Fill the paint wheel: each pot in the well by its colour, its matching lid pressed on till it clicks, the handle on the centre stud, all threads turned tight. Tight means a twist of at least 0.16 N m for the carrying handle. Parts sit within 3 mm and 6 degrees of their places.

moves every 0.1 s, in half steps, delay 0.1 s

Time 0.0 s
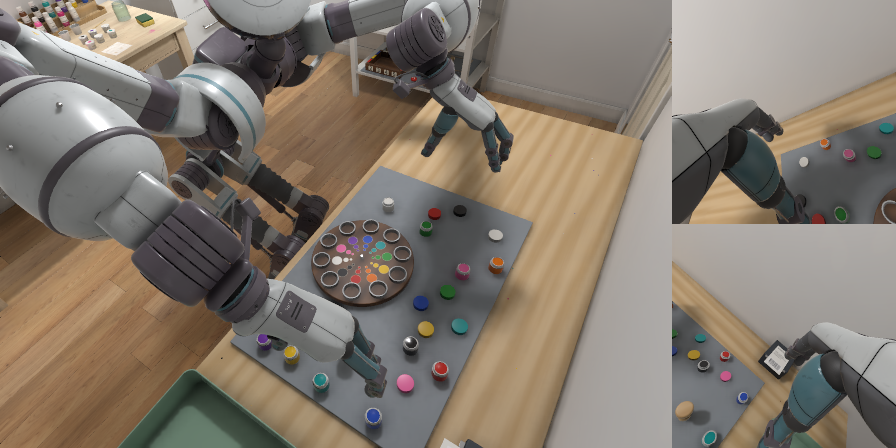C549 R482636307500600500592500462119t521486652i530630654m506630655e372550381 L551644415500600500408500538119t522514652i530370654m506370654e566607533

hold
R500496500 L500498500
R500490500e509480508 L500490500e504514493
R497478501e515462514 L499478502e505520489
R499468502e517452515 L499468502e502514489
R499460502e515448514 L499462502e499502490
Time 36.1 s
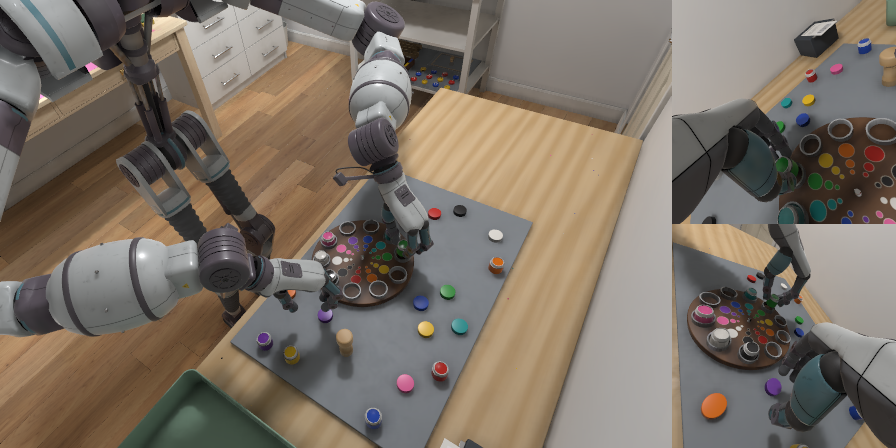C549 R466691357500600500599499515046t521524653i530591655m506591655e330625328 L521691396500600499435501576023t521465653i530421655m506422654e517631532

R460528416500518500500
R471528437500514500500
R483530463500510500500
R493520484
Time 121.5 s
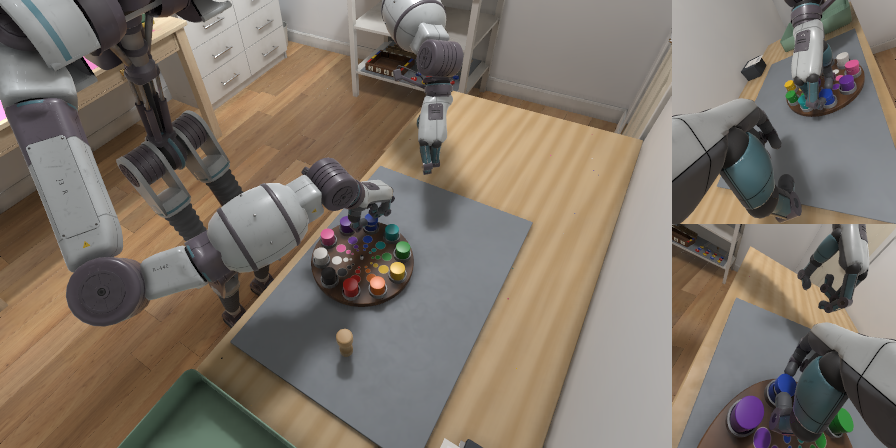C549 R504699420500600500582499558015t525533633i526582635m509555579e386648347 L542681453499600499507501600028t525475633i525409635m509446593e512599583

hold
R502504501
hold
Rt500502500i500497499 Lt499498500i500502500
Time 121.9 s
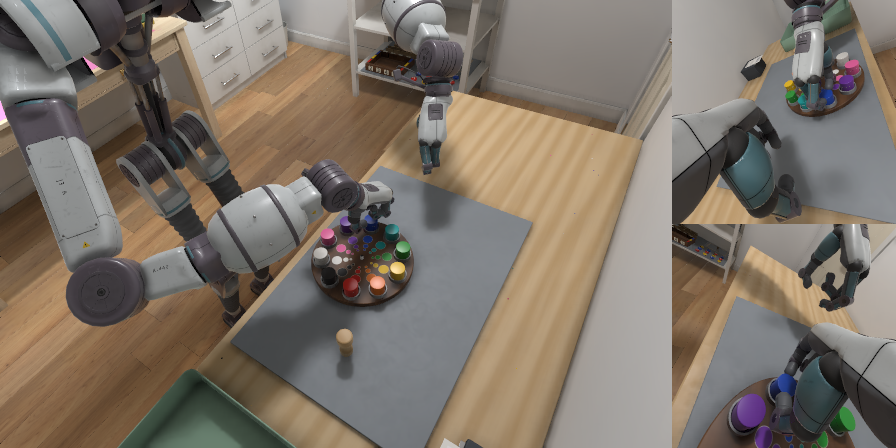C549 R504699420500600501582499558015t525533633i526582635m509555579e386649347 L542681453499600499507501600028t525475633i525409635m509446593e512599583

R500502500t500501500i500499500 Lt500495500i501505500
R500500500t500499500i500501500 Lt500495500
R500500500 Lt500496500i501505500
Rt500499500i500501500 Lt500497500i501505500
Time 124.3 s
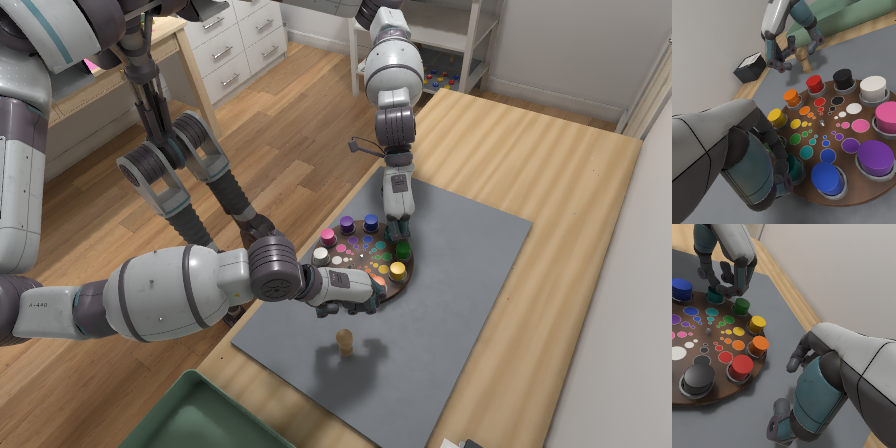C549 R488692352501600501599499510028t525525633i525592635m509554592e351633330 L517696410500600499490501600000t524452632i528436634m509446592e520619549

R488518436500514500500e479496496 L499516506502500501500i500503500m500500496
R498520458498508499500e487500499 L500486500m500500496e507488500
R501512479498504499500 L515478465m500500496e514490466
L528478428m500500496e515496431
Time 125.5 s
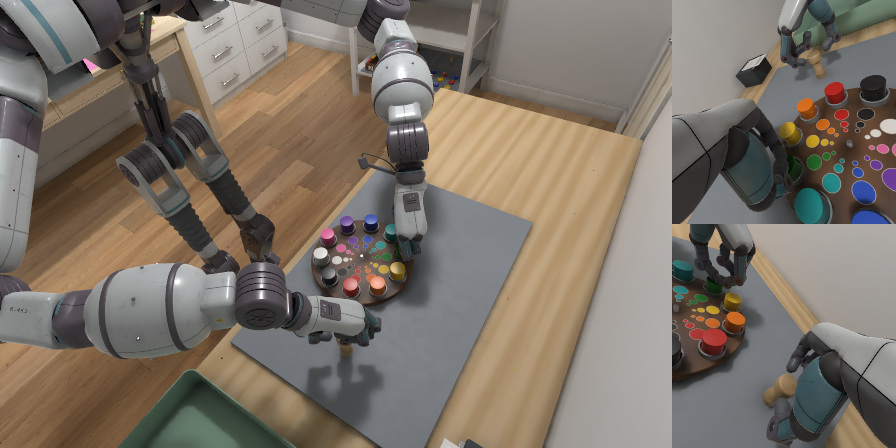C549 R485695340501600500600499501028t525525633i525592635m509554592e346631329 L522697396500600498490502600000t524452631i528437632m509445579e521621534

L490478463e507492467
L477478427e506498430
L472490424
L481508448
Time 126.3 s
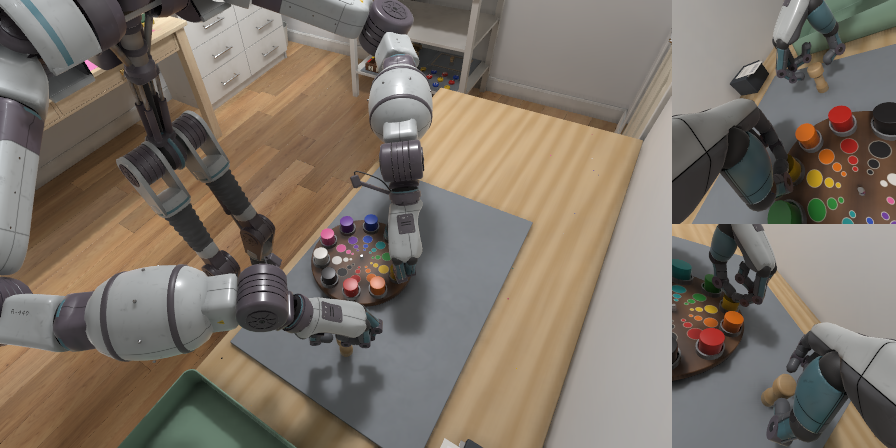C549 R486695340501600500600499501028t525525633i525592635m509554592e346631329 L518696381500600498490502600000t524452632i528437633m509444579e521624520

L501516506
L494486501
L467478477e503492480
L442478454e497500456
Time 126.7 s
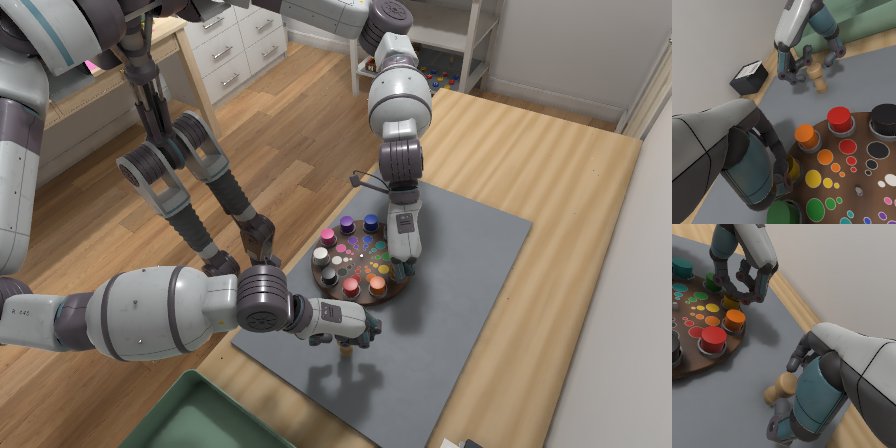C549 R486696339501600501600499501028t525525633i525592635m509554592e346632329 L516695381499600499490501600000t524452632i528436635m509444579e521624521

L437490454e492508453
L453508470
L479524485
L496536495
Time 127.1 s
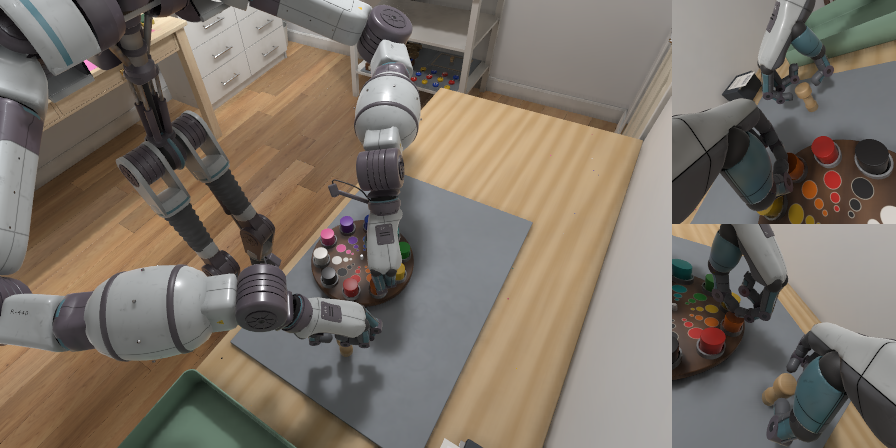C549 R485695339501600500600499501028t525525633i525592635m509554592e346632329 L505694373500600499490501600000t524452633i528436635m509444579e520625513

L502544501
L500544504
L500516504
L501486506t501496500
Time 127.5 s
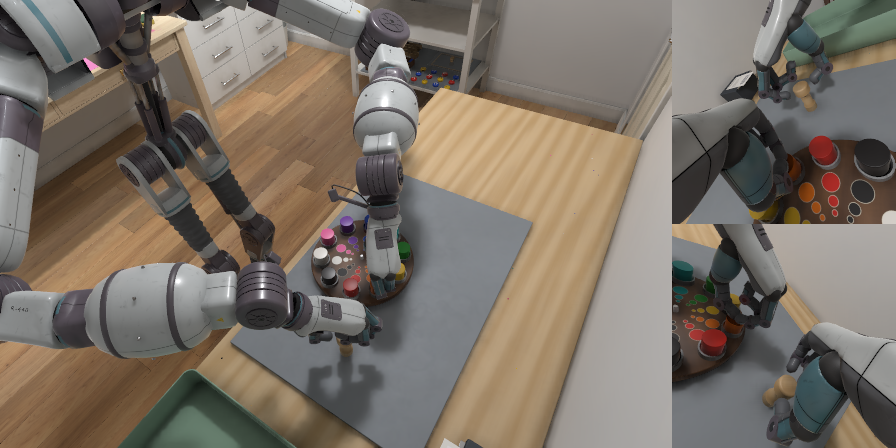C549 R485695340501600500600499501028t525525633i525592635m509554592e346631330 L505696372500600498490502600000t524452631i528437633m509444579e519627511

L501480503
hold
L499494502
hold
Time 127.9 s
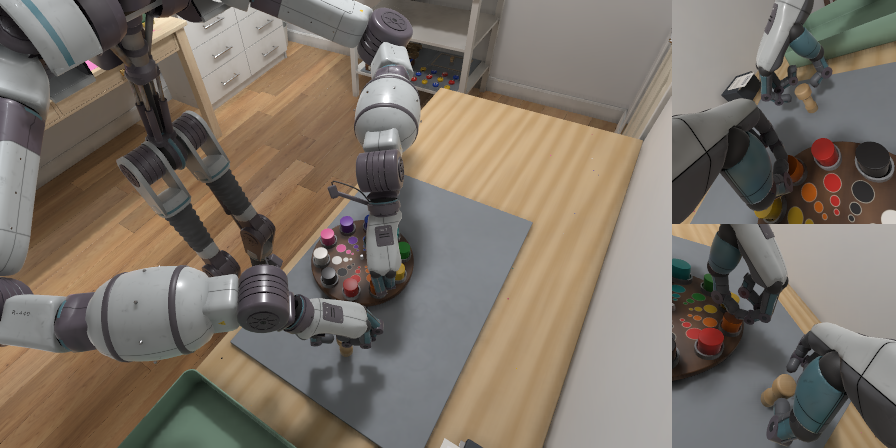C549 R486695339501600500600499501028t525525633i525592635m509554592e346631329 L506694373500600499490501600000t524452633i528436635m509444579e519626512

hold
hold
R501504498 L501502498
R500504500 L501502498t500498500i500501500m500500501
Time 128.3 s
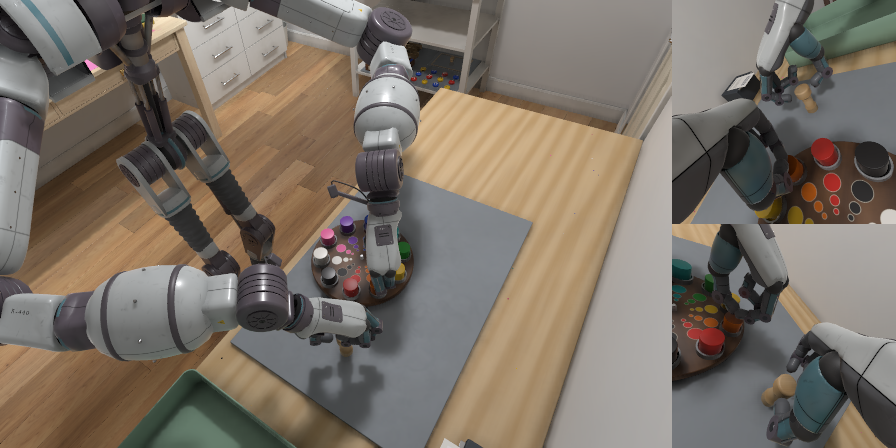C549 R486695339501600500600499501028t525525633i525592635m509554592e346631329 L506694373500600499490501600000t524452633i528436635m509444579e519626512

Lm500501503
Lt500499499i500500499m500501504
Lm500501504
Lm500500503
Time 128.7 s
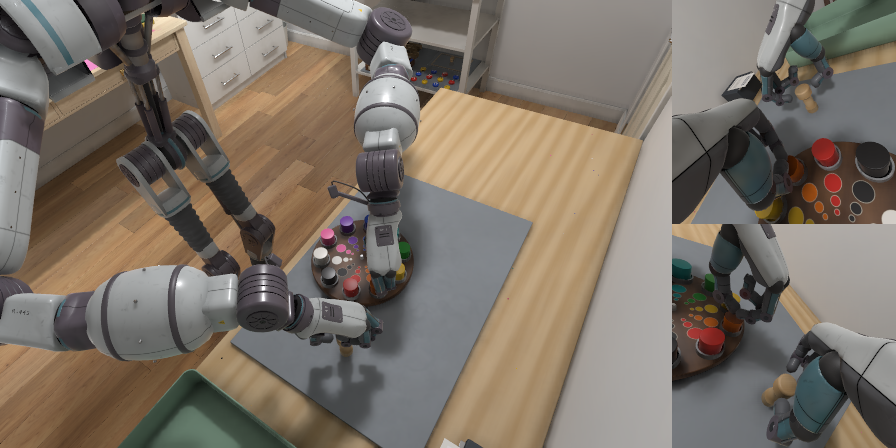C549 R486696339501600500600499501028t525525633i525592635m509554592e346632329 L506694373500600499490501600000t523452633i528435635m509445582e519626512

R500502500t499503500i500497500 L479500499m500500502e500498496
R500504500t499505500i500495500 L439498500e495508492
R498506499t500505500 L418498498t501498500m500500501e491516487
R497508501i500495500 L428504498
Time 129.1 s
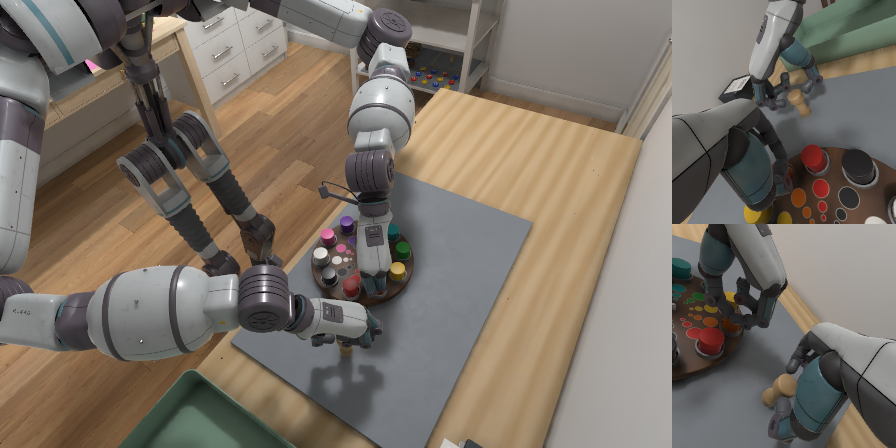C549 R486696339501600500600499501023t524528633i525588635m509554592e346632329 L498693372500600499491501600000t523452633i528435635m509446585e519627511

R498506499t500502500i500495500 L459514498
Rt500502500i501495500 L484530499
Rt500502500i501495500 L497540501
Rt500503500i501495500 L501546503t501498499i501502500
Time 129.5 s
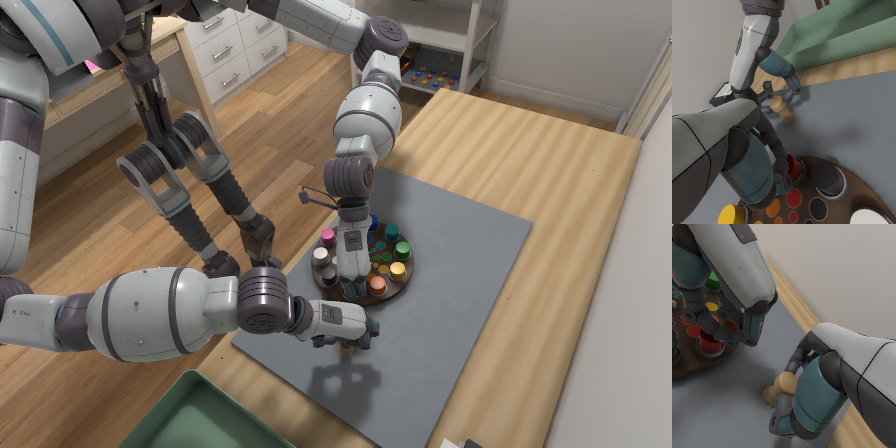C549 R486697339501600500600499501017t524531633i526583635m509554592e346632330 L491696372500600499490501600000t524451632i528435634m509446585e517631510

Rt500501499i500498499 L500538504t501495499i501505499
Rt500504498i500496497m500500496 L500504504t502492498i501507499m500499497
Rt501507497i501493496 L486482515m500500496
Rt501506498m500500496 L453480534e505498522
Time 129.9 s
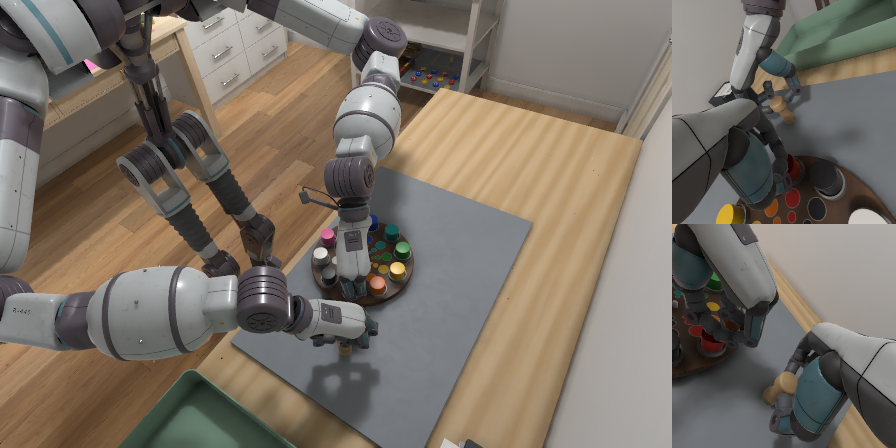C549 R485697339501600501600499501014t524533632i526581634m509554589e346632330 L489696373499600499490501600000t524451633i528436634m509445583e517631510

Rm500500496 L435484544m500499497e499504528
Rm500500496 L444498540e495510523
Ri501493498m500500496 L466510524m500499498
Rm500500496 L486530508
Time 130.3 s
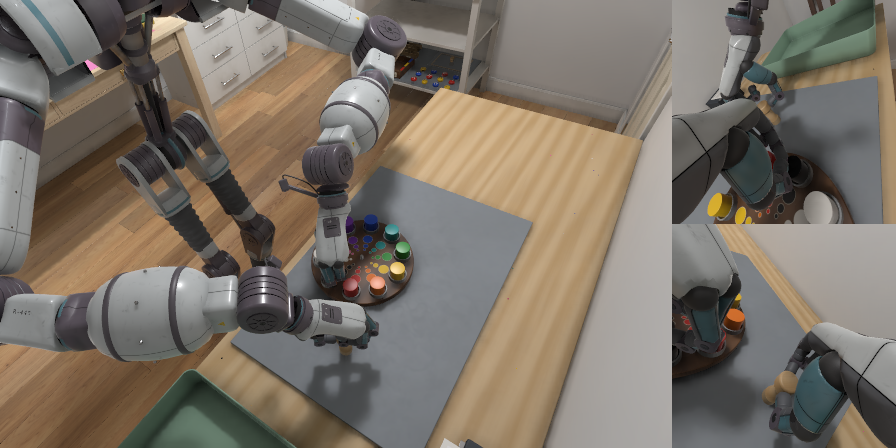C549 R485697339501600500600499501014t525534633i526581635m509554585e346632330 L479694380500600499490501600000t524451633i528437635m509444580e517632515

L497542501
Rm500500496 L502546501i501506497
L501538503
L501504503
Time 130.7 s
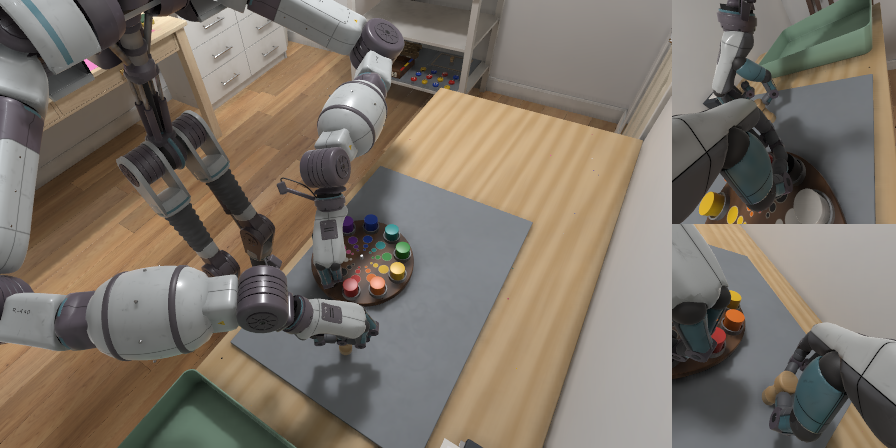C549 R485696340501600500600499501014t525534633i526582635m509555580e346632330 L478697380500600498491502600000t524451631i529437632m509444579e515634516

Rm500501499 L494482520e510488514
L484480556e508486547
L476484577e504490566
L475500570
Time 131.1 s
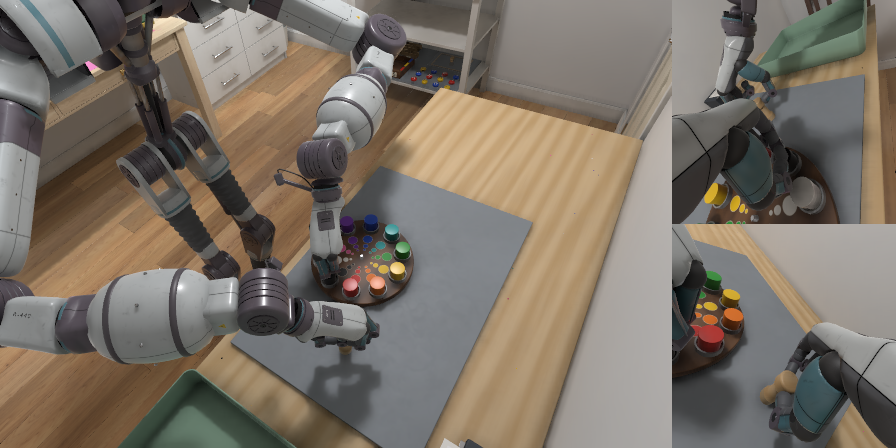C549 R486697339501600501600499501014t525534632i526582635m509555579e346632329 L475694390500600499490501600000t524451633i529436634m509444579e516633523

L485514540
L496530514
L500540500
L500546500
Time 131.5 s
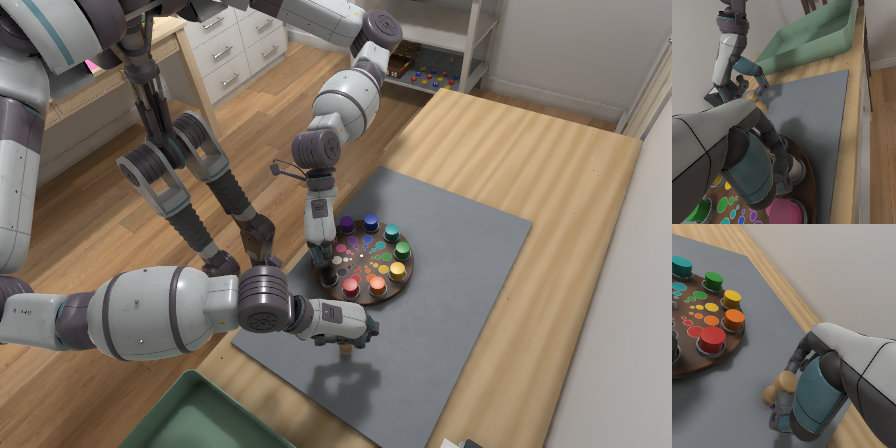C549 R486697339501600500600499501014t525534633i526582635m509555579e346632330 L473696395500600498491502600000t524451632i529437634m509444579e515634528

L501536503
L502504501
L507484519
L519480557e511470559
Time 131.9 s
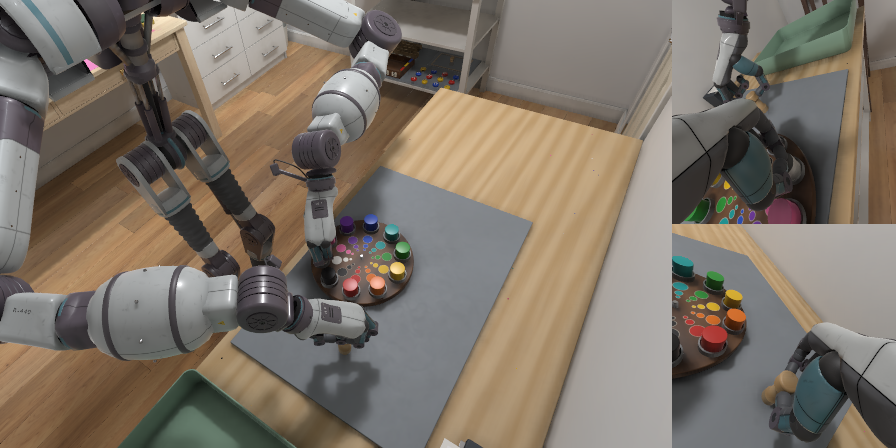C549 R485697340501600501600499501014t525534632i526582635m509555579e346632330 L473696395499600499490501600000t524451632i529437634m509444579e515635528

Rt499503499 L524484579e508464581
R500500504 L518498570
L510514541
L506530513
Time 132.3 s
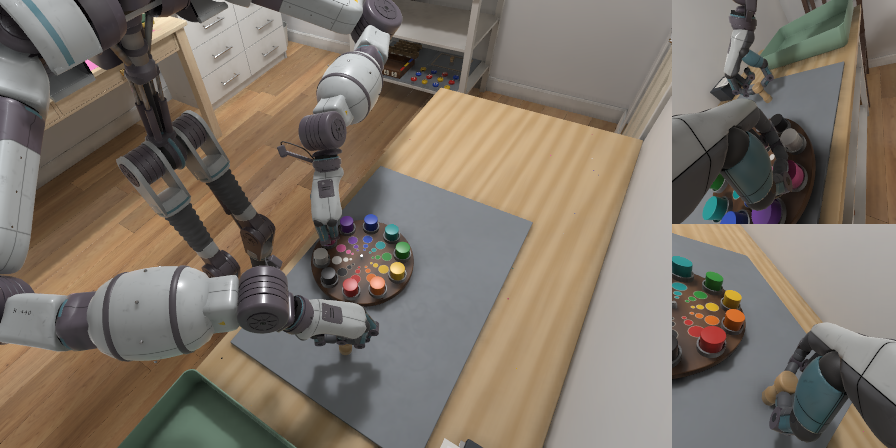C549 R486697340501600500600499501014t525534633i526582635m509555579e346632330 L477694409500600499490501600000t524451633i529437634m509444579e516630541

L502542501
L500546500
L499536502
L499504502
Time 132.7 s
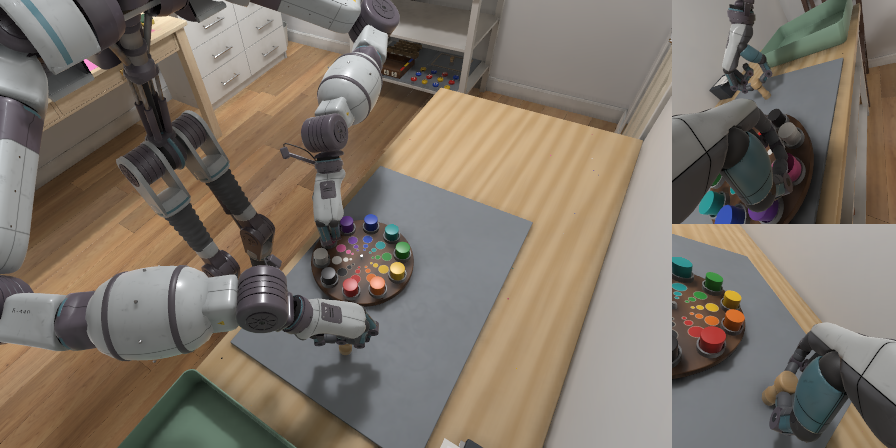C549 R485697340501600500600499501014t525534633i526582635m509555579e346632330 L477697410500600498491502600000t523451631i529437632m509444579e515630544

L516484512e509480513
L549480535e510458544
L567484551e506450563
L555500548e499464554
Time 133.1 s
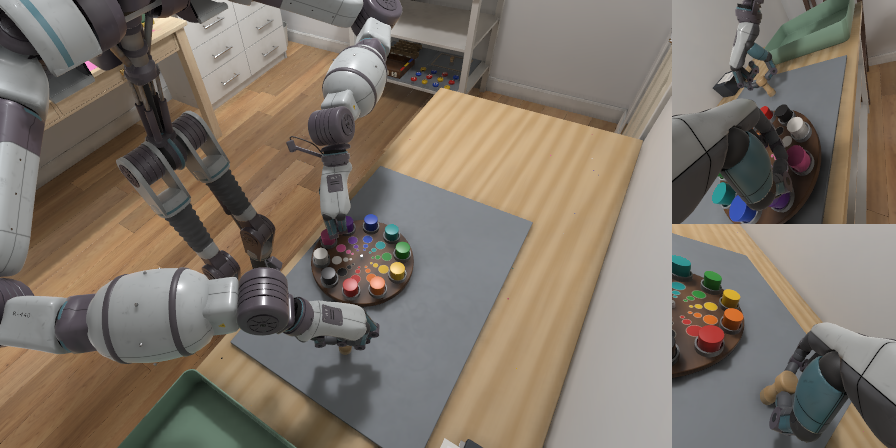C549 R486697339501600501600499501014t525534632i526582635m509555579e346632329 L484694414500600499490501600000t523451633i529437634m509444579e517627548

L532512527
L514528508
L503542499
L500546500
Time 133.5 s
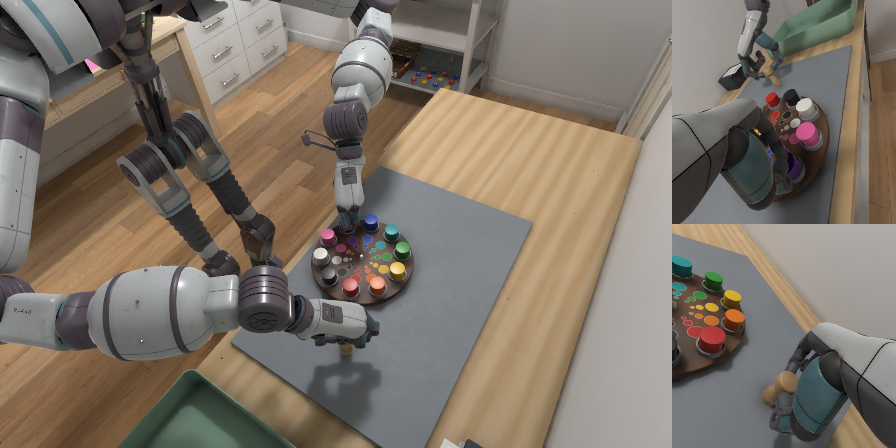C549 R486697339501600500600499501014t525534633i526582635m509555579e346632330 L490696419500600499491501600000t523451632i529437634m509444579e516622556

L499536502
L501504503
L521484501
L560480502
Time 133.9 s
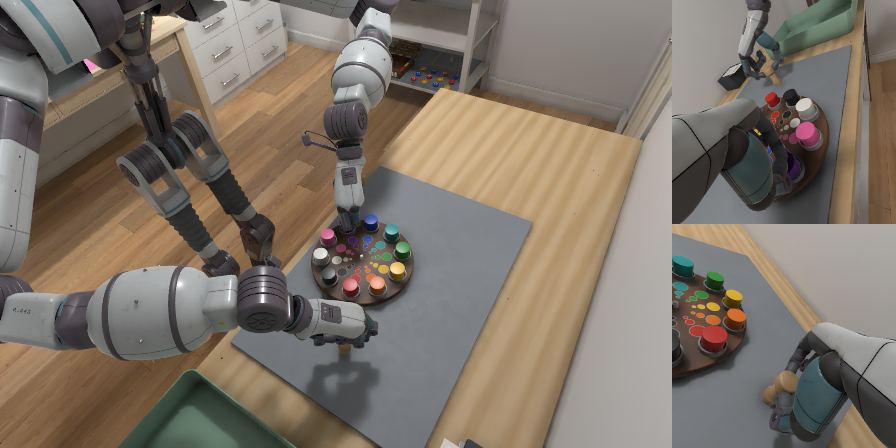C549 R485697340501600501600499501014t525534632i526582635m509555579e346632330 L490696419499600499491501600000t523451632i529437634m509444579e516623556

L582484502e514462508
L569498503e511470505
L539512501
L516528501
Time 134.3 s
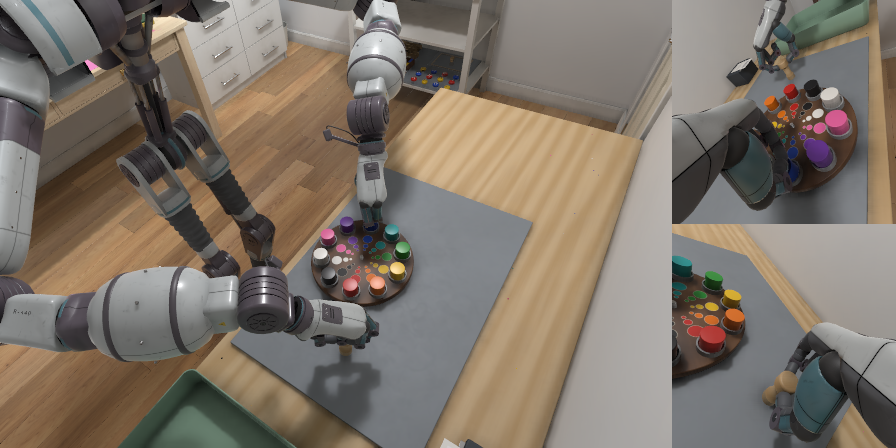C549 R486697339501600500600499501014t525534633i526582635m509555579e346632330 L504694420500600499491501600000t523451633i529437634m509444579e518617557

L504540500
L499546502
L499536502
L501504503
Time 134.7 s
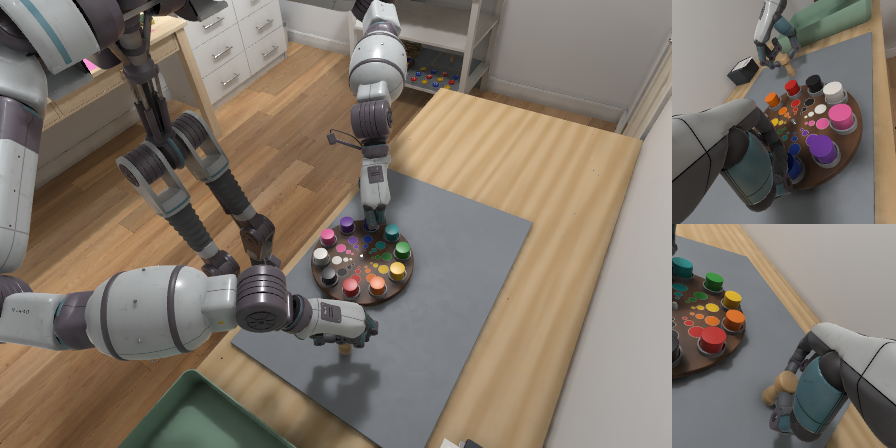C549 R485696340501600500600499501014t525534633i526582635m509555579e346632330 L505697419500600498491502600000t523452631i529437632m509444579e518618557

L501484503
L500484500
L498488499
hold
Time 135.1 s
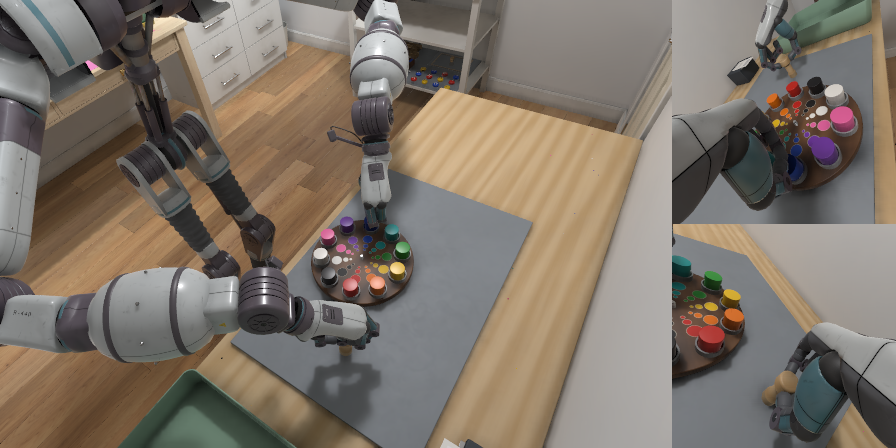C549 R486697339501600501600499501014t525534633i526582635m509555579e346632330 L505694420500600499490501600000t523451633i529437634m509444579e518617557

hold
hold
L500502500
R500500500
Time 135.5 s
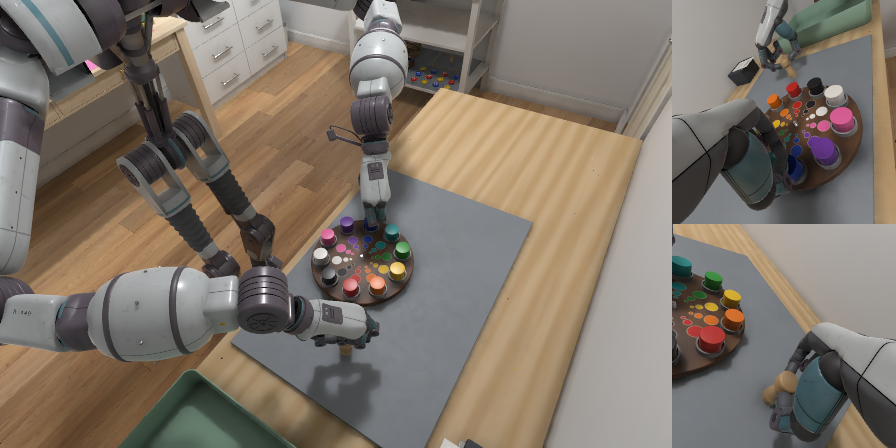C549 R486697339501600500600499501014t525534633i526582635m509555579e346632330 L505694420500600499490501600000t523451633i529437634m509444579e518617557

R499500502 Lt501496498i500503499m500499497
Lt501500500i500500501m500500499
Li500499500m500501502
Lm500502505
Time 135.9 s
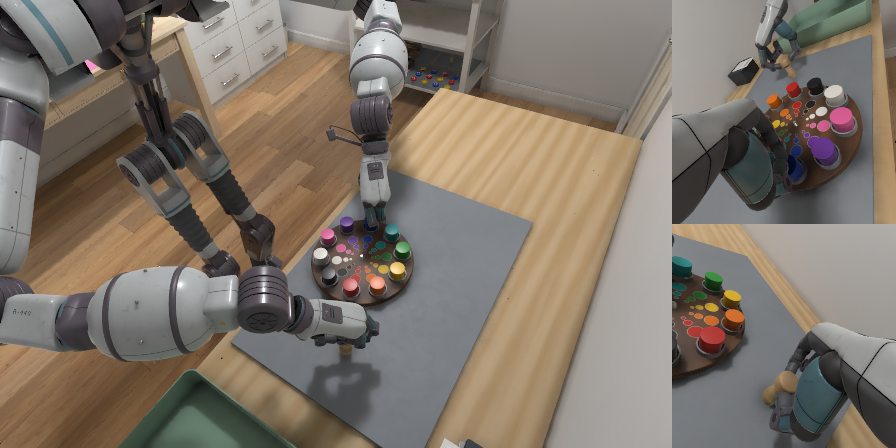C549 R486697339501600500600499501014t525534633i526582635m509555579e346632330 L505694420500600499490501600000t523452633i528436635m509444577e518617557

R500498500 L502500501t501499499m500501505
R501478503500488500500 L509484508t500504501i499494501m500500505
R502456508500472500500 L519468519t501514502i498482502m500500507
R504446524500448500500 L539464536t501521501i497475500m500501509e502458539
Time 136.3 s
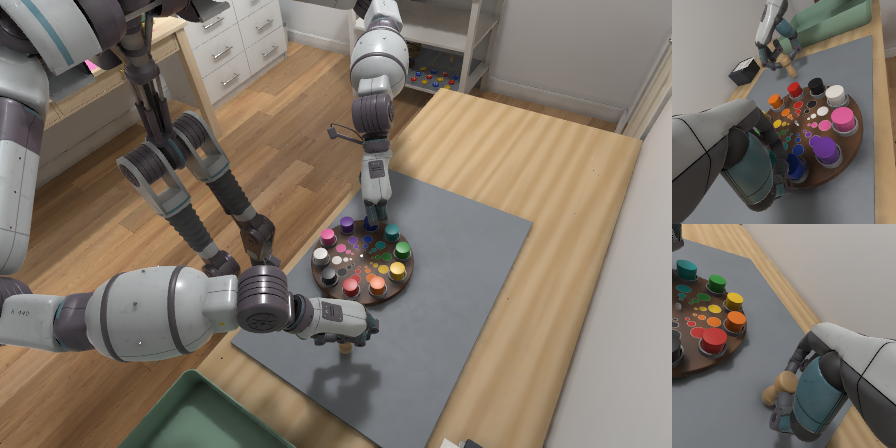C549 R486694340501600500600499506014t525534633i526582635m509555579e346631329 L506692421500600499490501600000t524454633i528431635m509445584e518616558

R505454541501428503500 L556474554t500519499i497480499m500500507e497454550
R511462554502414501500 L572480566t500512499e491454560
R515470563502408501500 L579482570e485456561
R515480571502404501500 L582484573t500501500e484458559
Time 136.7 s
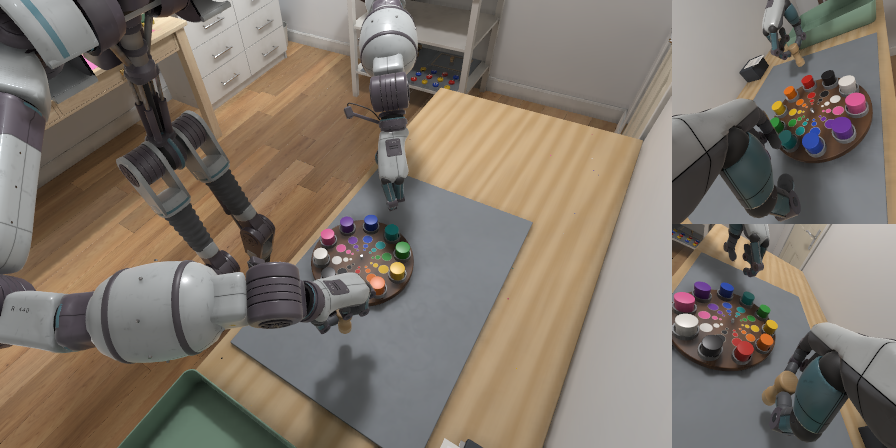C549 R487685348501600500584499555014t525534633i526582635m509555579e353626326 L518686432500600499490501600028t524475633i525408635m509445592e517607568

R515484573502404501500 L579484573e482462555
R513490574501404503500 L574488570i500501500e482468548
R515488573501404503500 L570482562
R515490573501404503500 L555488551
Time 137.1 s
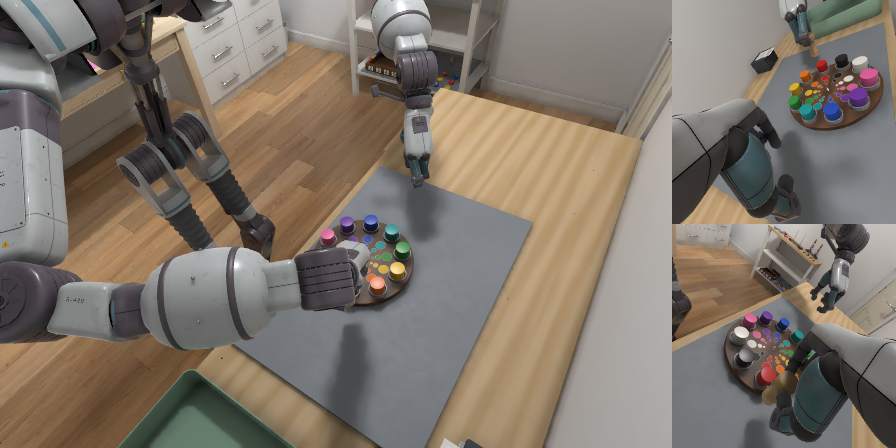C549 R490681363502600501530499595014t525534633i526582635m509555579e372627329 L534683446500600499491501600028t524475633i525408635m509445592e514599579

R514496575501404503500t499503498i502492496 L540494537
R514492575499404502500 L524496522
R516492576498404503500 L511498509
R515494578498404503500e617456540
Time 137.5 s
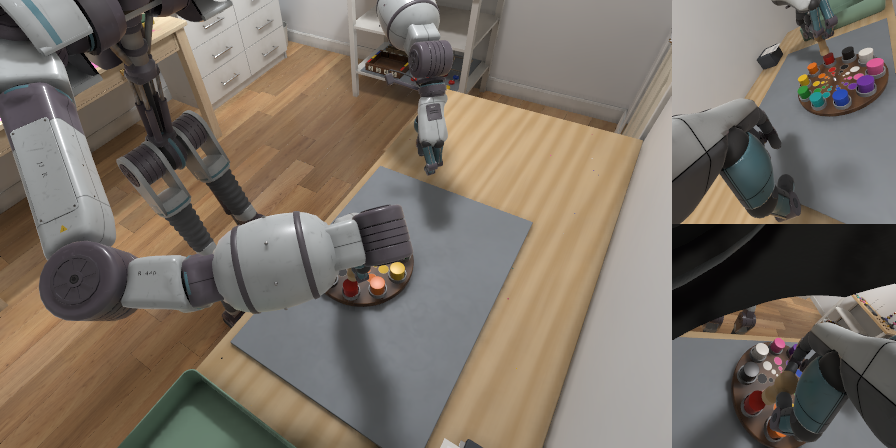C549 R493680380501600502456499590014t524534633i527582635m509555579e401626339 L542681453500600499491501600028t524475633i525409635m509445592e512596584

R515498578499404502500e617418531
R514508572497404501500e616396530
R512522567499406502500e613396542
R506536546498430503500e583432540
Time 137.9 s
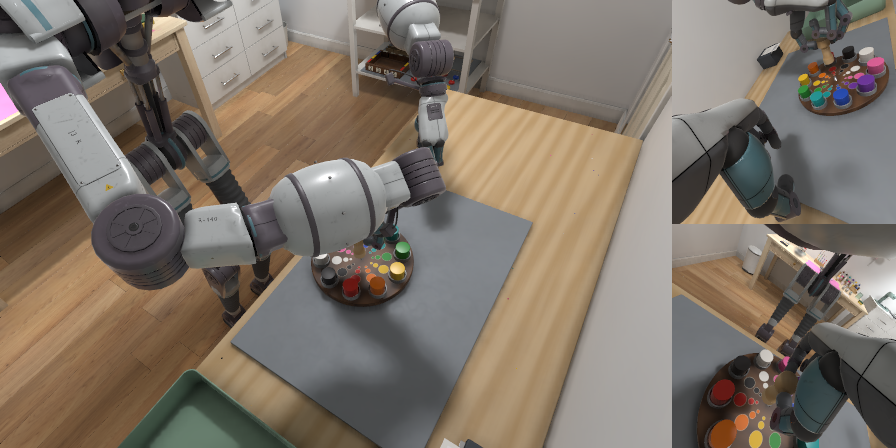C549 R496681393501600501413500549014t524534633i527582635m509555579e419613343 L542681453500600499490501600028t524475633i525409635m509445592e512596584

R505538522499464502500e543476529
R500532504500488500500
R498514499500496500500
hold
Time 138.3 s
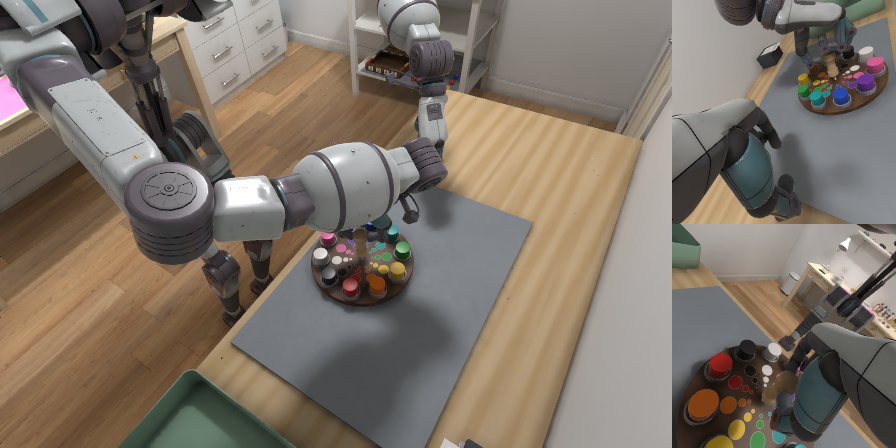C549 R497688398499600501403499526014t524534633i527582635m509555579e430605349 L542681453500600499490501600028t524475633i525409635m509445592e512597584

hold
hold
hold
hold
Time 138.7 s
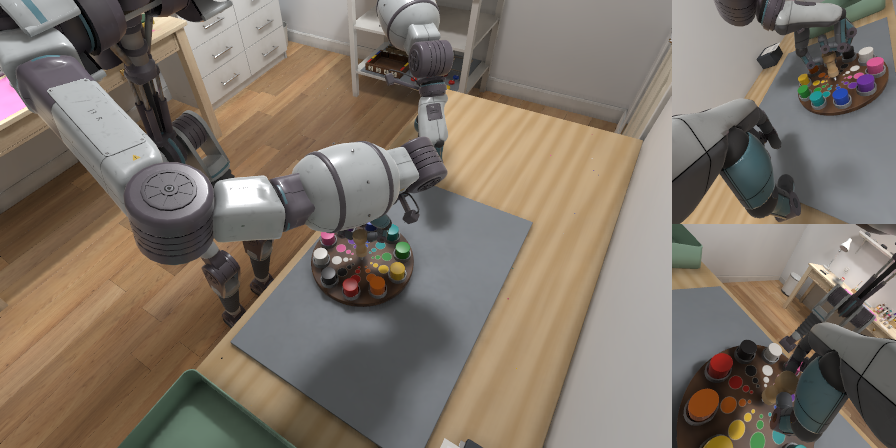C549 R497688398499600501403499525014t524534633i527582635m509555579e430605349 L542681453500600499490501600028t524475633i525409635m509445592e512596584

R500498500 L497498501
hold
hold
hold
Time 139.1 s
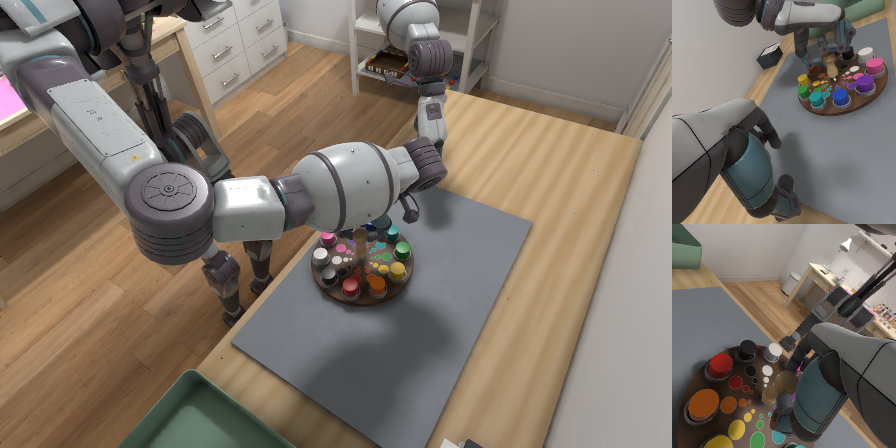C549 R497687398499600501403499525014t524534633i527582635m509555579e430605349 L541681453500600499490501600028t524475633i525409635m509445592e511596585

R500506500
R498512499
R498516499
R500516500
